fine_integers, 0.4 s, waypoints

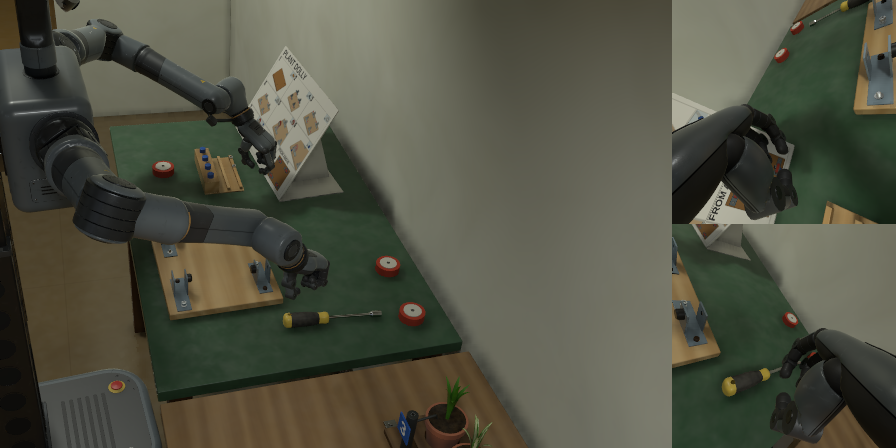R 493 -370 943, 1 0 -100, 87 49 1, 8, tips 17 29 107, 25 64 109, 6 44 75, -13 40 66. L 574 205 879, 1 1 -100, -67 74 0, 8, tips 17 -29 107, 25 -64 109, 6 -44 75, -13 -40 67. Base. Camera 1 -1532 2022, 35 74 -58, 93 -37 9
49266,-37003,94349,15781,27097,49,783,1722,2931,10727,2548,6376,10927,560,4353,7465,-1313,4045,6628,57403,20464,87859,-11283,29197,93,818,1698,-2900,10727,2547,-6358,10886,560,-4378,7485,-1313,-4049,6655,0,0,0

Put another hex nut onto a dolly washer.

49245,-37037,94349,15781,27095,41,781,1718,2936,10726,2572,6377,10924,560,4353,7475,-1334,4069,6615,55967,29924,85366,-4514,31031,127,817,1706,-2857,10725,2576,-6405,10888,560,-4379,7497,-1335,-4057,6593,-2,0,-1
